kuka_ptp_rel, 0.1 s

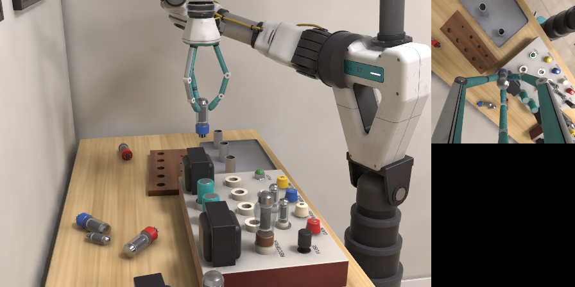R joints 121 61 -87 119 -67 106 152, 378 -219 242, 0 -1 -100, 2 100 -1, 24, tips 0 -19 199, 16 9 199, -16 10 199. Torso joints 269. Base. Camera 920 809 570, -46 -82 -34, -87 49 -1

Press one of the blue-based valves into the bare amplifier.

PTP_REL {A1 -0.45, A2 -3.63, A3 -0.05, A4 -0.07, A5 0.24, A6 -1.53, A7 1.93}
GRIP(9.9)
